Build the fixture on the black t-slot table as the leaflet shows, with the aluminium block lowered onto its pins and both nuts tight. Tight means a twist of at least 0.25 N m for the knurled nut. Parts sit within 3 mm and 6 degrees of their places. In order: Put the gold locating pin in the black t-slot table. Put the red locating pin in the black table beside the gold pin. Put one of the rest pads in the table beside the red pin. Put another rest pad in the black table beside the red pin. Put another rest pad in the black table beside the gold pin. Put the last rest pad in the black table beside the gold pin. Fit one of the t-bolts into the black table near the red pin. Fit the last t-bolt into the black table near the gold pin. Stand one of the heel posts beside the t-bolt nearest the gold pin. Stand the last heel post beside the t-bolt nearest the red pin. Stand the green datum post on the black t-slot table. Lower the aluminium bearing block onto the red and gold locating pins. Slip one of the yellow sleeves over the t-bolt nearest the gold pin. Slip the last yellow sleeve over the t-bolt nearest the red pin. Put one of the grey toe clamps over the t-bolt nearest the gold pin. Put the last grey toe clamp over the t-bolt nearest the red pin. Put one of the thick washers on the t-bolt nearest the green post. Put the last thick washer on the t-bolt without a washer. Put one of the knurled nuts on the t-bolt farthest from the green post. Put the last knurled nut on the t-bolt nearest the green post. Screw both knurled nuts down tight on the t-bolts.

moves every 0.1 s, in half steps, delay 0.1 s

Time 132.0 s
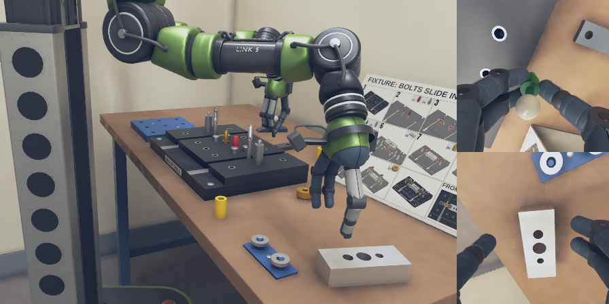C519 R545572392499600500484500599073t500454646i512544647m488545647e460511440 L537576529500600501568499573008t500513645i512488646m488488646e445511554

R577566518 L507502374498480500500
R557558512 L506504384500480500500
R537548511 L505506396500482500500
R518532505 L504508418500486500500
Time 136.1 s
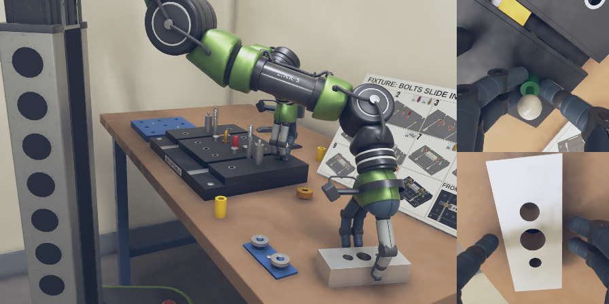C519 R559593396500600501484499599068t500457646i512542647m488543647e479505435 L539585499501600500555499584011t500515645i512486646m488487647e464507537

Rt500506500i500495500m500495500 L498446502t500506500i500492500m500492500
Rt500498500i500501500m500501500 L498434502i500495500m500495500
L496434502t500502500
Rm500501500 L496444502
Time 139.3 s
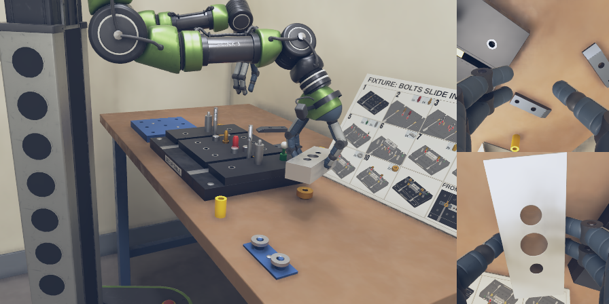C519 R546571456500600499416500555050t500467645i512534647m488534647e449512445 L517558578500600500555500584038t500528645i512473647m488473647e421509553

R450460613502452502500
R446460612502452502500
R442460610502452502500
R438460610502452500500
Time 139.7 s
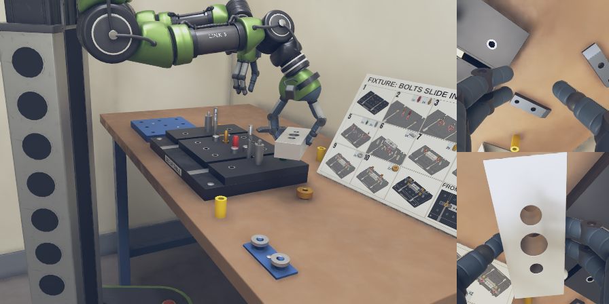C519 R538565475500600499405500531050t500467645i512534647m488534647e444512444 L517558578500600500555500584038t500528645i512473647m488473647e421509553

R436460608502450500500
R434460608502450500500
R430460605502450502500
R428460603500452502500
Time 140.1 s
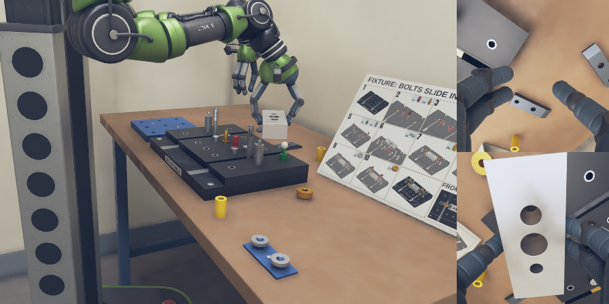C519 R528559492500600499400500503049t500467645i512534647m488534647e442511442 L517558578500600500555500584038t500528645i512473647m488473647e421509553

R424462603500452502500
R422464603502452500500
R421472601502452500500
R421498595502454502500
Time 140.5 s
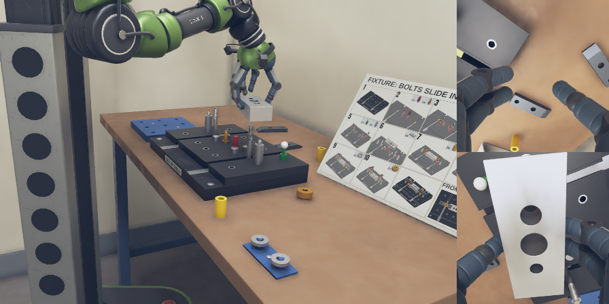C519 R517554509500600499403500476049t500467645i512534647m488534647e443511441 L517558578500600500555500584038t500528645i512473647m488473647e421509553

R426532583502458502500
R444568560502470502500
R463588537502482500500
R483586517502492500500 L498498500
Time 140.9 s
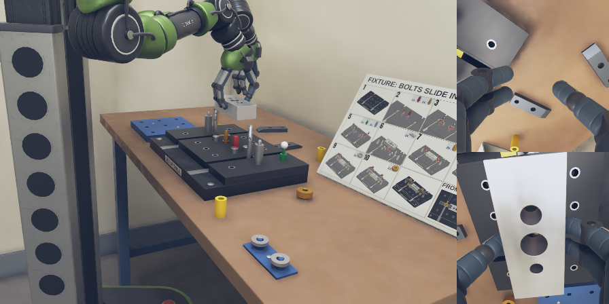C519 R506559521500600499410499456049t500467645i512534647m488534647e444511441 L517558578500600500555500584038t500528645i512473647m488473647e421509553

R492570505
R498542500
hold
hold
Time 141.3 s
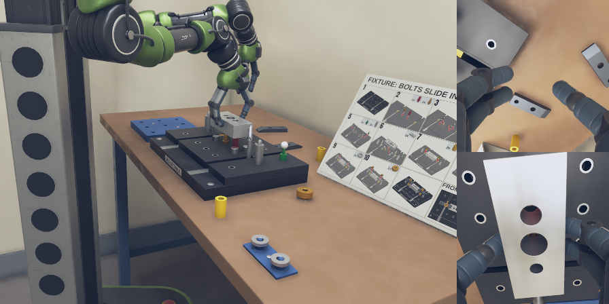C519 R504570523499600499411499454049t500467645i512534647m488534647e444511441 L517558578500600500555500584038t500528645i512473647m488473647e422509553

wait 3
R498496498
L496498496
hold
R498496498
hold
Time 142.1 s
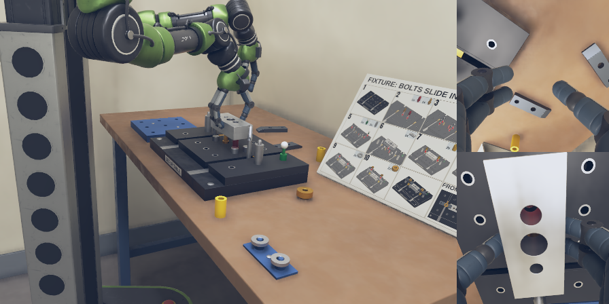C519 R504571523499600500411499454049t500467645i512534647m488534647e444511441 L517558578500600500555500584038t500528645i512473647m488473647e421509553

hold
R498498498
R498502498500500502500
R500506498
R502508500500498504500
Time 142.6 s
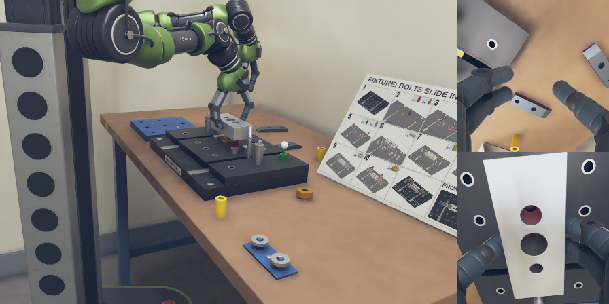C519 R504572522499600500411499454049t500467645i512534647m488534647e444511441 L517558578500600500555500584038t500528645i512473647m488473647e421509553

R502508500
R500508500
R498510500
R498510498
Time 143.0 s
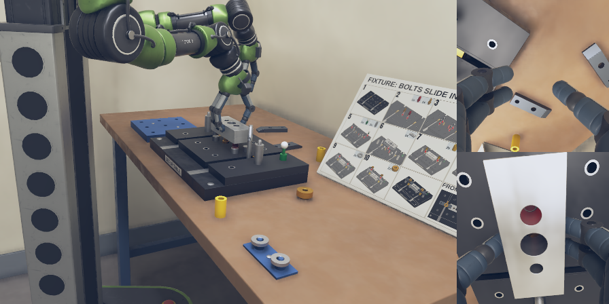C519 R505574523497600499412497453049t500467645i512534647m488534647e445511442 L517558578500600500555500584038t500528645i512473647m488473647e421509553

R498510498
R498510498
R498510500
R498508500
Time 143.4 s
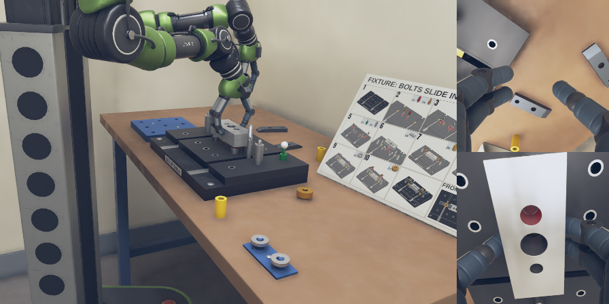C519 R505577522497600499412497453049t500467645i512534647m488534647e445512442 L517558578500600500555500584038t500528645i512473647m488473647e421509553

hold
hold
hold
R496500498t500518496i500484497m500484497 L515506487500504500500
Rt500504499i500496499m500496499 L532512472500508500500
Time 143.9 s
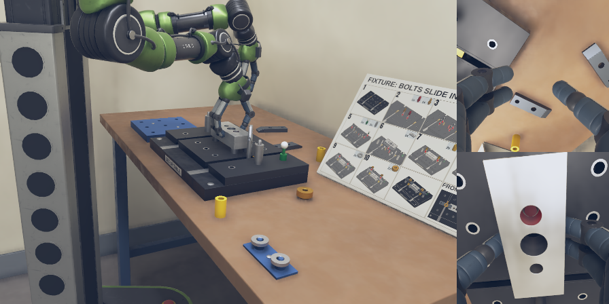C519 R505578523497600499412497453049t500467645i512534647m488534647e445511442 L517558577500600500555500584038t500528645i512473647m488473647e421509553

Rt500499500i500501500m500501500 L558522452500516500500
R498498498t500498500i500503500m500503500 L577530437500520500500
R498480498t500498500i500504500m500504500 L593536426500526500500
R496460496500502500500t500495500i500505500m500505500 L602538421500528500500
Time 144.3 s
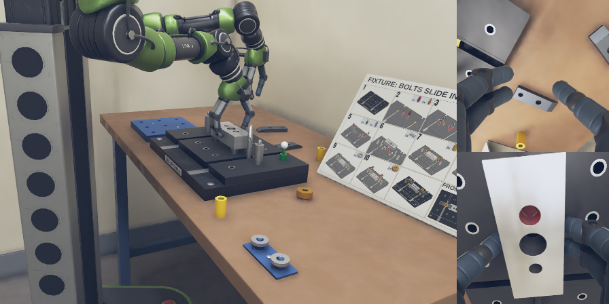C519 R505578523497600500412497453054t500464645i512535647m488535647e445511442 L524561572500600500560500580038t500528645i512473647m488473647e427510555

R487442483498510500500t500491500i500507500m500507500 L604540417498528500500
R474440466498520500500t500493500i500505500 L604540415498528498500
R462458445498532500500 L604540413498528498500
R455482429500542500500 L604540415498528498500
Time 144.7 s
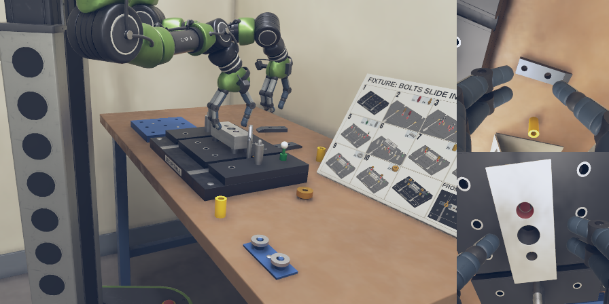C519 R504571521497600499410497457068t500457645i512542647m488542647e444511440 L541568559499600500572500570038t500528645i512473647m488473647e443512555

R454502419500546500500 L604540415500530498500
R458512417498548498500 L604540417500530498500
R462514417498548498500 L600544421500528498500
R466514417498548498500 L589548428498524500500
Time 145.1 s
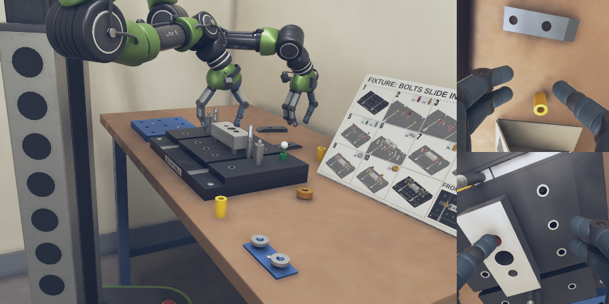C519 R497569509497600500402497480070t500456645i512542647m488543647e438510430 L558575545500600501582500557038t500528645i512473647m488473647e460510552

R470514418498548500500 L568550445498518500500
R474514416498548500500 L545546463498512498500
R478514416498548500500 L524532480
R482514417498548498500 L509516493498504498500
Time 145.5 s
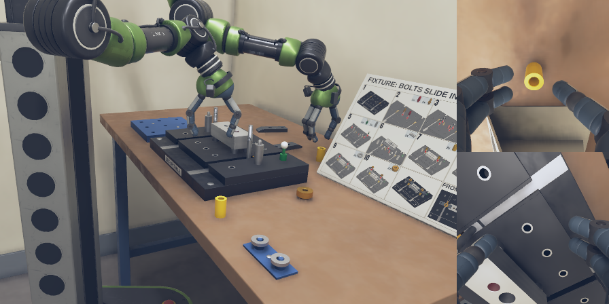C519 R492571495498600500400498507070t500456645i512542647m488543647e434508421 L571583535499600500588501547038t500528645i512473647m488473647e475505547

R486514417498548498500
R492514417498548498500
R496514416498548498500 L498500502500500500500
R502514414498548500500
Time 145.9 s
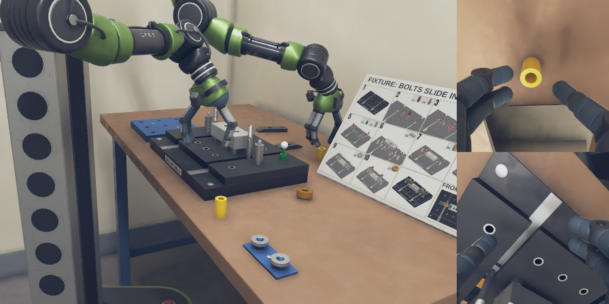C519 R490574482499600500406499533070t500456645i512542647m488543647e428505415 L573585534500600500589500545038t500528645i512473647m488473647e477504546

R506514414500548500500
R510514415500548500500 L498498500
R514514415498548498500
R516514415498548498500
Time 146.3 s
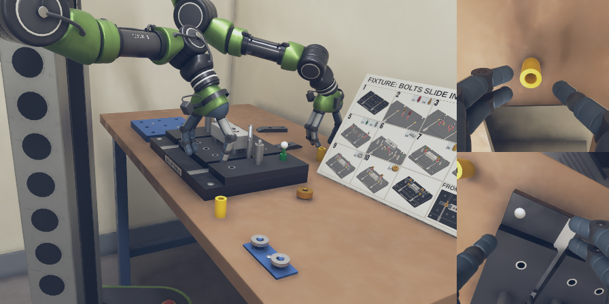C519 R491576468499600501418499557070t500456645i512542647m488543647e420503416 L573586534500600500589500546038t500528645i512473647m488473647e477504546

R522514413498548498500
R526514414498548498500
R530516416498546498500
R531520424498542498500
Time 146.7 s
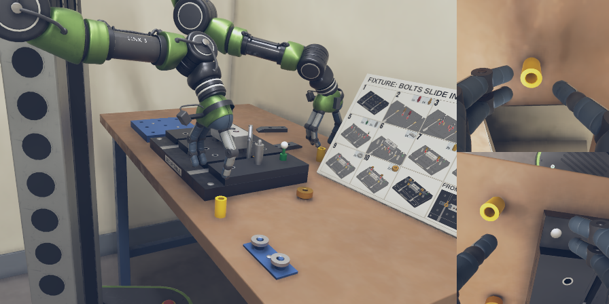C519 R494579454499600501436499577070t500456645i512543647m488543647e412502424 L572585534500600500589500546038t500528645i512473647m488473647e477504546

R526530442498532498500
R517538461498522500500
R509532481
hold
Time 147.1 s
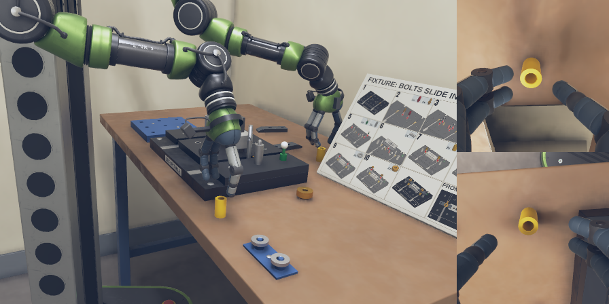C519 R499583443500600500453499588070t500456645i512543647m488543647e411504434 L573585534500600500589500546038t500528645i512473647m488473647e477504546

R500506498
hold
hold
hold
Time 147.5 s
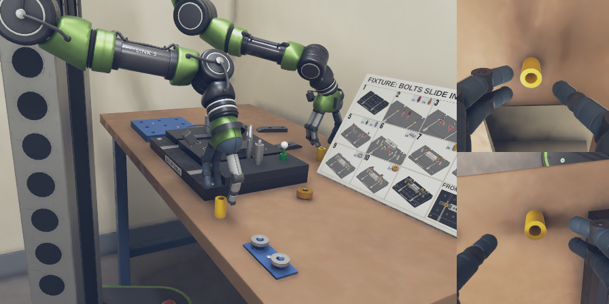C519 R500586442500600500455500589070t500456645i512543647m488543647e412505435 L573585534500600500589500546038t500528645i512473647m488473647e477504546

hold
L500498502
hold
hold
R498500502 L498500502
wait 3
L498514500t500496500i500504500m500505500
L498530500500500498500t500496499i500503499m500503499
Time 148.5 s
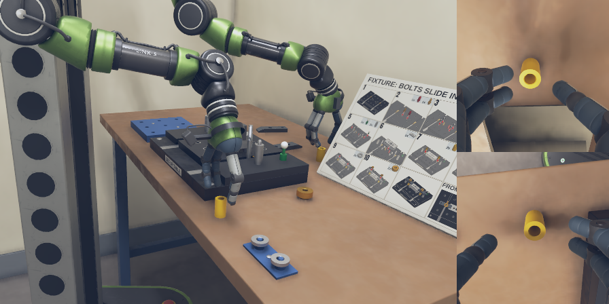C519 R500586442500600500455500589070t500456645i512543647m488543647e413505435 L573586534500600500589500546038t500528645i512473647m488473647e477504546

L498540500t500488497i500509498m500510498
L498538500t500498500i500502500m500503500
L498526500t500490497i500508498m500509498
Lt500504502i500498501m500498501
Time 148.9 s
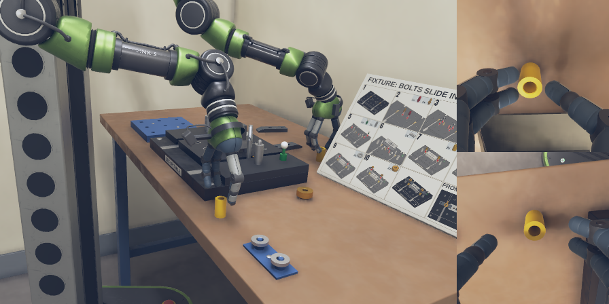C519 R500586442500600500455500589070t500456645i512543647m488543647e413505435 L573591534500600500589500546023t500520644i512479645m488480646e479504546

Li500498501m500497501
hold
hold
Lt500496500i500503500m500504500
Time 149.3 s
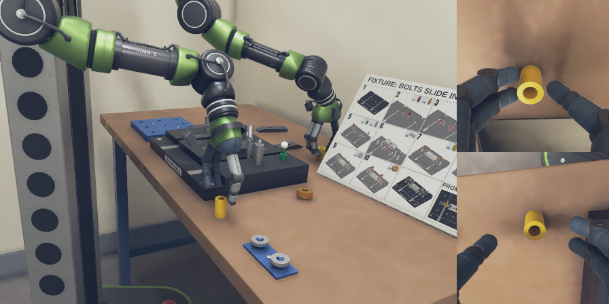C519 R500586442500600500455500589070t500456645i512543647m488543647e413505435 L573593534501600500589500546028t500523646i512478646m488478647e479503546

Lt500495500i500504500m500505500
Lt500495500i500505500m500505500
Lt500495500i500504500m500505500
Lt500495500i500504500m500505500
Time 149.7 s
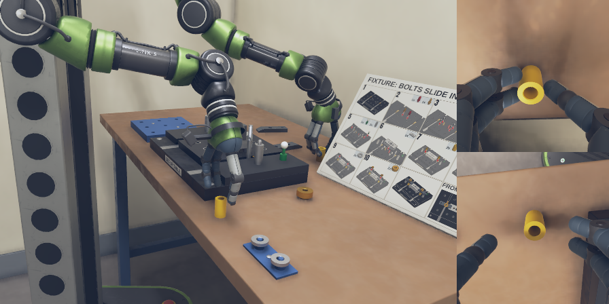C519 R500586442500600500455500589070t500456645i512543647m488543647e413505435 L573593534501600500589500546019t500519646i512482646m488483647e479503546

Lt500497500i500504500m500502500
Lt500500499i500502500m500500499
Lt500496498i500502499m500504498
Lt500492497i500504498m500507498
hold
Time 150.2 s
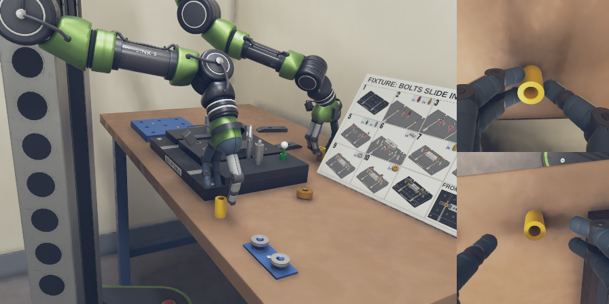C519 R500586442500600500455500589070t500456645i512543647m488543647e413505435 L573593534501600500589500546016t500517646i512484647m488484647e479503546

L498496500
L494484502t500494498
L486468501
L466450506
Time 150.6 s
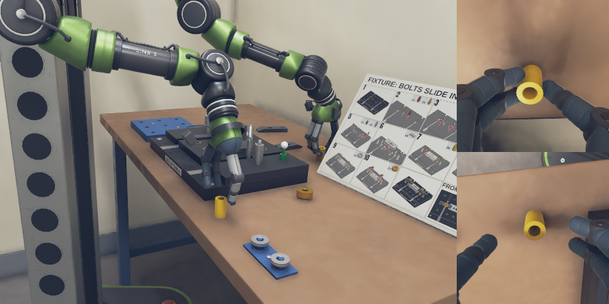C519 R500586442500600500455500589070t500456645i512543647m488543647e413505435 L573592534501600500589500546015t500516645i512484646m488484647e479503546

L441440508500498500500
L413436512
L393436516500496500500t500493497i500505498m500507497
L380438518t500492497i500506498m500508497
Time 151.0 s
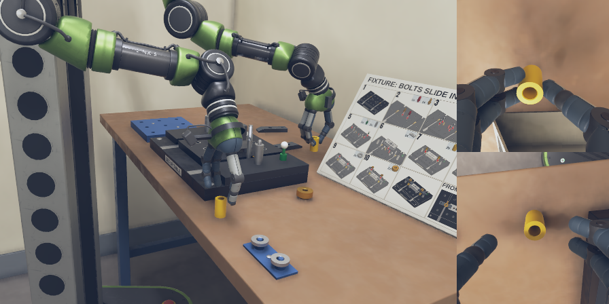C519 R500586442500600500455500589070t500456645i512543647m488543647e413505435 L565584535501600500589499546015t500516645i512484646m488484647e468508548

L374440517500496502500
L374442517500496502500
L374444517
R500498500 L374444517500496502500
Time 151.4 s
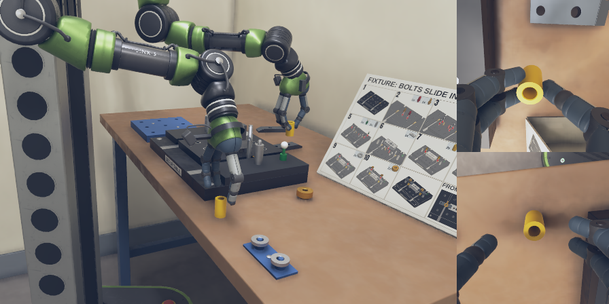C519 R500586442500600500455500589070t500456645i512543647m488543647e413505435 L546574538501600500588499548014t500516645i512484646m488485647e447511553

L372444517
L372444517500496500500
L374444519500496500500
L374444519500496500500
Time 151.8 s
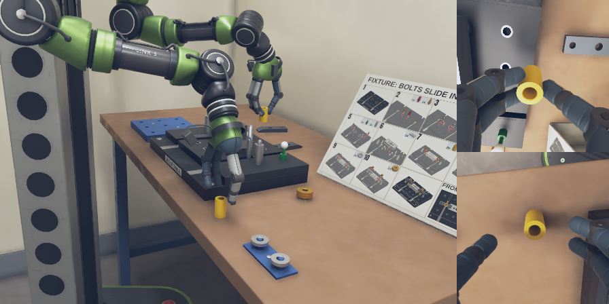C519 R500586442500600500455500589070t500456645i512543647m488543647e413505435 L526565541501600500587499549014t500516645i512484646m488485647e428511560

L376448519502496502500
L380456518502496502500
L391468516500496502500
L415490512
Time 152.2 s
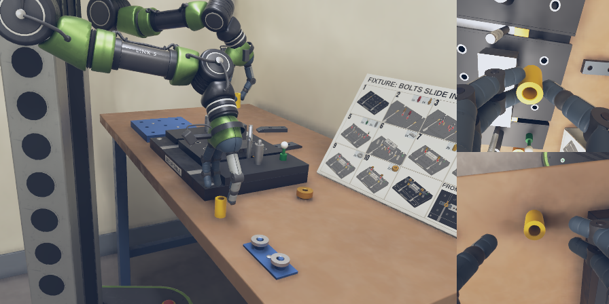C519 R500586442500600500455500589070t500456645i512543647m488543647e413505435 L506557543501600500586499551014t500516645i512484646m488485647e411506568

L439508508
L468516504
hold
hold
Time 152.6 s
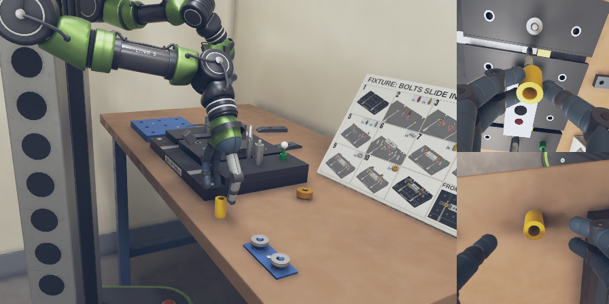C519 R499585442500600500455500589070t500456645i512543647m488543647e413505435 L494556545501600500585499553014t500516645i512484646m488485647e403501576

L498500500
hold
hold
L500502500500500502500
L500506500496500504500
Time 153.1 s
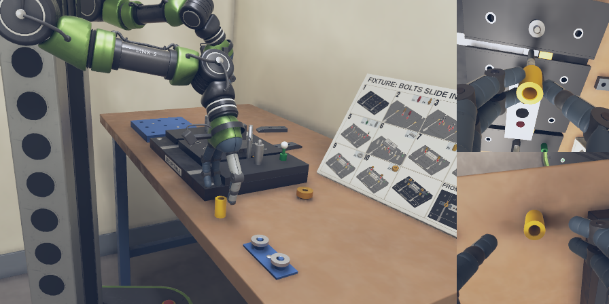C519 R500586442500600500455500589070t500456645i512543647m488543647e413505435 L494557545501600500585500553014t500516645i512484646m488485647e402500576

L500510498
L500512498496500504500
L500514500
L500514500498500502500
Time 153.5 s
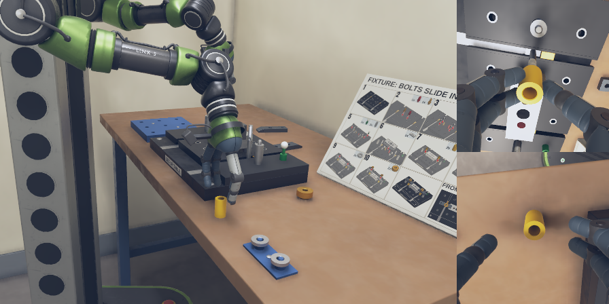C519 R500586442500600500455500589070t500456645i512543647m488543647e413505435 L494558545499600498585502552014t500516645i512484646m488485647e402501574

L498514500
L498510500
hold
hold
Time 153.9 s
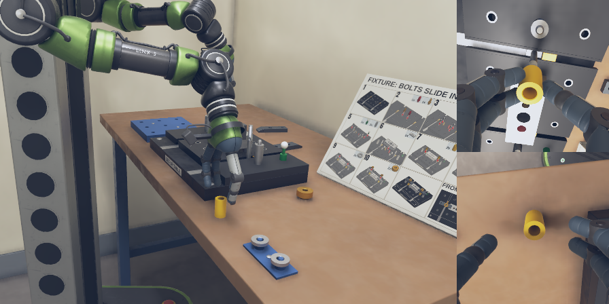C519 R500586442500600500455500589070t500456645i512543647m488543647e413505435 L494560545498600497585503552014t500516645i512484646m488485647e402501574

hold
L500516500
L500530500
L500546500
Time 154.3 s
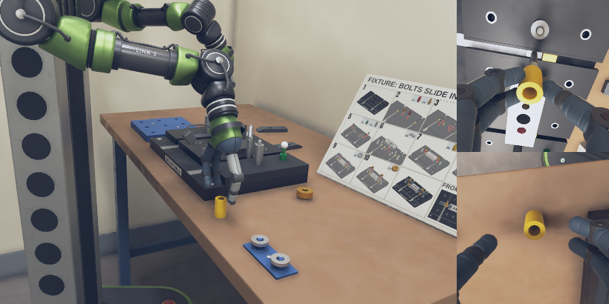C519 R500586442500600500455500589070t500456645i512543647m488543647e413505435 L494562545498600497585503552014t500516645i512484646m488485647e402501574

L502550500
L500554500
L502554500
L500554500
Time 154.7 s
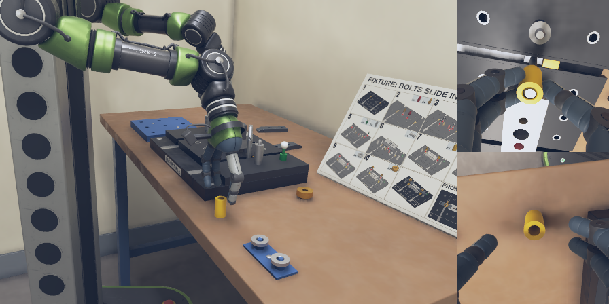C519 R500586442500600500455500589070t500456645i512543647m488543647e413505435 L494570545498600497585503552014t500516645i512484646m488485647e403501573

L500552500
L500548500
L500540500
L500526500
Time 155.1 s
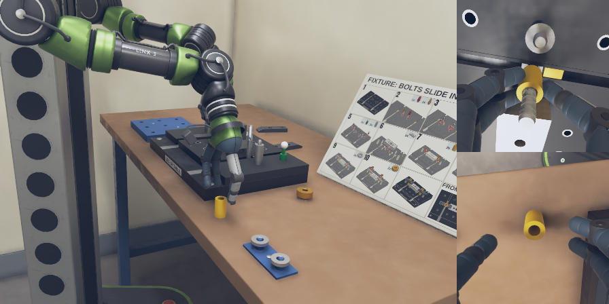C519 R500586442500600500455500589070t500456645i512543647m488543647e413505435 L494578545498600497585503552014t500516645i512484646m488485647e404502573

hold
hold
hold
R500516500500500498500t500505501i500496500m500496500 Lt500495499i500505499m500506498
R500532500t500513501i500488500m500488500 Lt500498499i500502499m500502499
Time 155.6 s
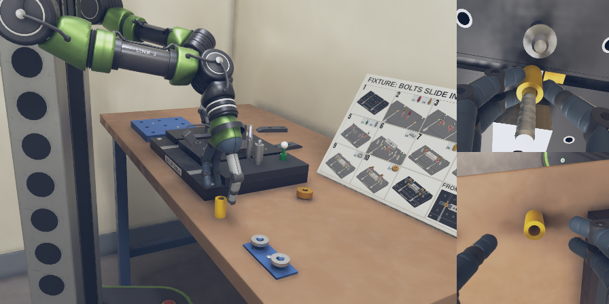C519 R500586442500600500455500589070t500456645i512543647m488543647e413505435 L494580545498600497585503552014t500516645i512484646m488485647e405502572

R500542500i500488500m500488500 Lt500501500i500499500m500499500
R500538500t500512500i500488500m500488500 L500498500t500502500i500498500m500498500
R498526500t500511500i500489500m500488500 L500486500t500503500i500496500m500497500
Rt500508498i500495499m500494499 L500472500t500504500i500495500m500496500
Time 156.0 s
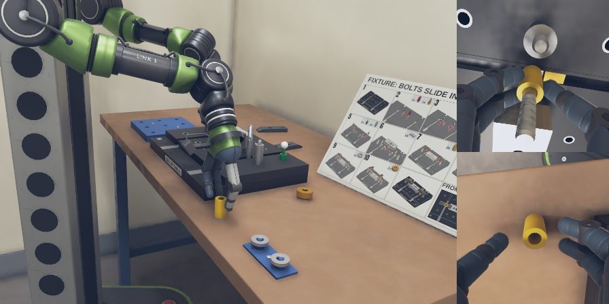C519 R500591442500600500455500589046t500468646i512531647m488531647e414505435 L494580545498600497585503552017t500517645i512483646m488483647e405502572

Rt500503500i500498500m500497500 L500460500t500507500i500493500m500492500
Rt500505498i500496499m500496499 L500458500t500506500
Rt500514495i500489497m500489497 L498470500
Rt500502500i500499500m500498500 Lt500502500
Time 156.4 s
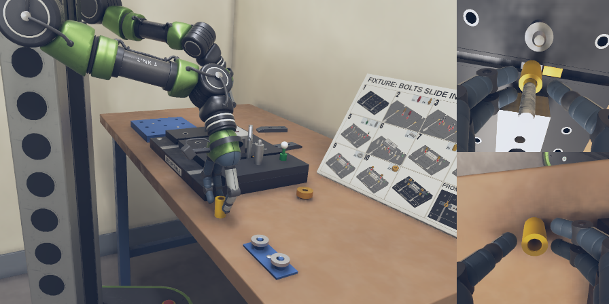C519 R500593442501600500455500589032t500476645i512525646m488525646e414505435 L494576545498600497585503552028t500523645i512478646m488478647e404502573

Rt500508498i500493499m500493499
Rt500492503i500503502m500504502
hold
hold
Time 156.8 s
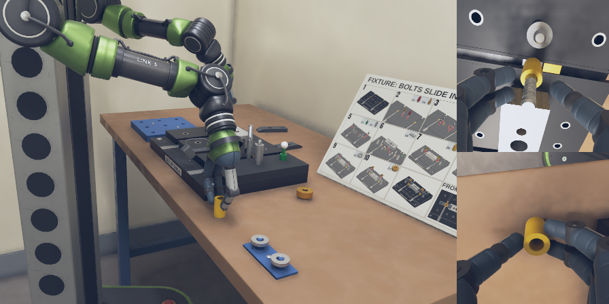C519 R499593442501600500455500589018t500483643i512519645m488519646e414505435 L494573545498600497585503552034t500526645i512475646m488475647e403501573

Rm500502500
R500500500i500501500
R502500498
hold
hold
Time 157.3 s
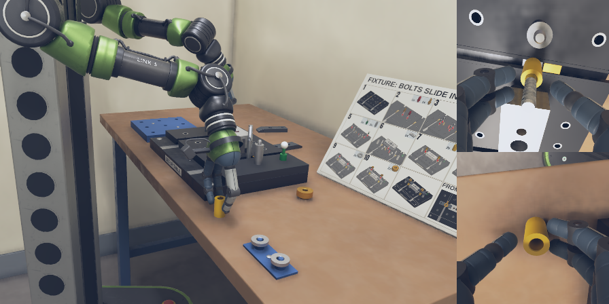C519 R500593442501600500455500589029t500476645i512522647m488523647e414505435 L494573545498600497585503552034t500526645i512475646m488475647e403501573

R500500500
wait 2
Rt500505500i500495500m500495500 L500478500t500508500i500492500m500492500
L502456500500496500500
Rt500505500i500495500m500495500 L512428503500490500500t500507500
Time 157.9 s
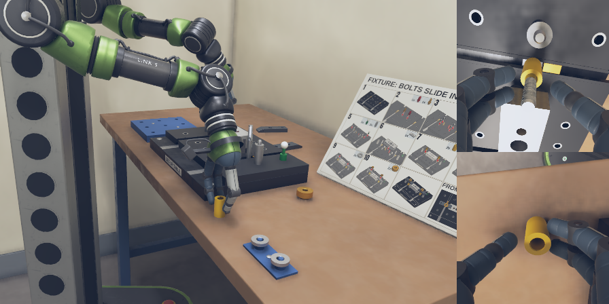C519 R500593442501600500455500589028t500477645i512521647m488522647e415505435 L494573545498600497585503552037t500527645i512474646m488473647e403501573

Rt500505500i500495500m500495500 L522414506500480500500
Rt500505500i500495500m500495500 L537430509500470500500
R500498500t500505500i500495500m500495500 L547460511502462502500
R500484502t500502499i500498499m500499499 L555494512502456502500
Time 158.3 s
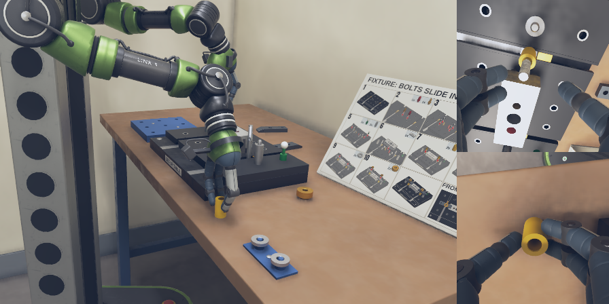C519 R500593442501600500455500589016t500483646i512516647m488516647e415505435 L497561546499600497580503560050t500534645i512468646m488467647e405502571

R501468508500496500500t500505497i500496498m500497498 L559514514502452502500
R507452521500484500500t500508496i500494497m500494497 L559526514502452500500
R511444537500474500500t500509497 L559528514504452500500
R514444551500462500500i500493497 L559530514504452500500
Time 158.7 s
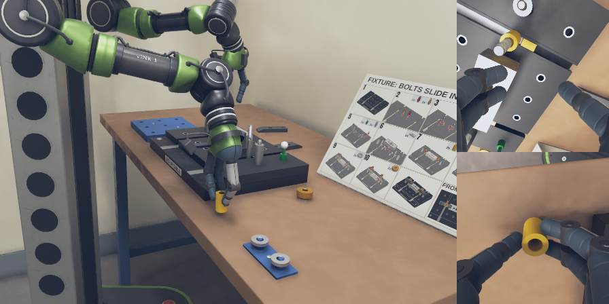C519 R500589443501600500453500588015t500484645i512515647m488516646e414505434 L506562548498600497563504578050t500534645i512467646m488467647e415507565

R516448559500456500500i500493498 L559528514504452500500
R518454563500454500500t500507497 L559530514502452500500
R519458566500452500500 L557530514502452500500
R521460568502452500500 L557530514502452500500
